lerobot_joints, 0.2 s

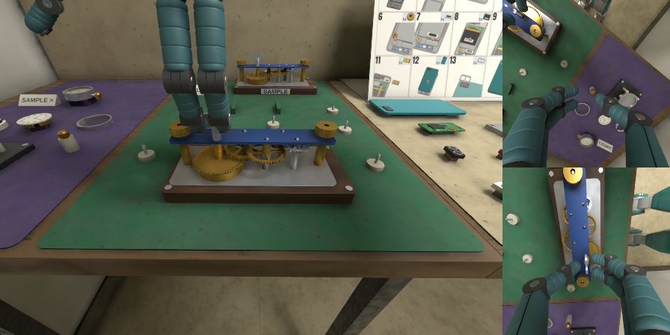R joints 101 30 -67 107 -95 97 98, 384 38 88, 0 0 -100, -100 1 0, 14, tips 0 -17 145, 12 15 146, -12 15 146. L joints 93 77 -54 120 -80 97 -173, 424 223 163, 0 0 -100, -51 86 0, 23, tips 0 20 145, 12 -19 146, -12 -19 146. Torso joints 422. Base. Head 0 37. Camera 188 0 166, 80 0 -60, 0 -100 0
{"right_j1.pos": 101.1, "right_j2.pos": 30.3, "right_j3.pos": -66.7, "right_j4.pos": 107.3, "right_j5.pos": -94.8, "right_j6.pos": 97.1, "right_j7.pos": 98.1, "right_grip.pos": 11, "right_thumb_x.pos": 0.0, "right_thumb_y.pos": -16.5, "right_thumb_z.pos": 144.7, "right_index_x.pos": 11.5, "right_index_y.pos": 14.7, "right_index_z.pos": 146.4, "right_middle_x.pos": -11.5, "right_middle_y.pos": 14.8, "right_middle_z.pos": 146.3, "left_j1.pos": 93.3, "left_j2.pos": 76.7, "left_j3.pos": -54.4, "left_j4.pos": 120.3, "left_j5.pos": -80.1, "left_j6.pos": 97.3, "left_j7.pos": -172.6, "left_grip.pos": 18, "left_thumb_x.pos": 0.0, "left_thumb_y.pos": 20.5, "left_thumb_z.pos": 145.4, "left_index_x.pos": 11.5, "left_index_y.pos": -19.1, "left_index_z.pos": 146.2, "left_middle_x.pos": -11.5, "left_middle_y.pos": -19.4, "left_middle_z.pos": 146.5, "t1.pos": 422.1, "forward.pos": 0.0, "left.pos": 0.0, "turn_left.pos": 0.0, "pan.pos": 0.1, "tilt.pos": 36.9}

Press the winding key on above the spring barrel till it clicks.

{"right_j1.pos": 101.3, "right_j2.pos": 30.3, "right_j3.pos": -66.5, "right_j4.pos": 107.3, "right_j5.pos": -94.6, "right_j6.pos": 97.2, "right_j7.pos": 98.2, "right_grip.pos": 13, "right_thumb_x.pos": 0.0, "right_thumb_y.pos": -16.9, "right_thumb_z.pos": 145.3, "right_index_x.pos": 11.5, "right_index_y.pos": 14.9, "right_index_z.pos": 146.7, "right_middle_x.pos": -11.5, "right_middle_y.pos": 15.0, "right_middle_z.pos": 146.6, "left_j1.pos": 93.3, "left_j2.pos": 76.7, "left_j3.pos": -54.4, "left_j4.pos": 120.3, "left_j5.pos": -80.1, "left_j6.pos": 97.3, "left_j7.pos": -172.6, "left_grip.pos": 18, "left_thumb_x.pos": 0.0, "left_thumb_y.pos": 20.7, "left_thumb_z.pos": 145.5, "left_index_x.pos": 11.5, "left_index_y.pos": -18.8, "left_index_z.pos": 146.5, "left_middle_x.pos": -11.5, "left_middle_y.pos": -19.1, "left_middle_z.pos": 146.6, "t1.pos": 422.1, "forward.pos": -0.1, "left.pos": -0.1, "turn_left.pos": 0.0, "pan.pos": 0.1, "tilt.pos": 36.9}
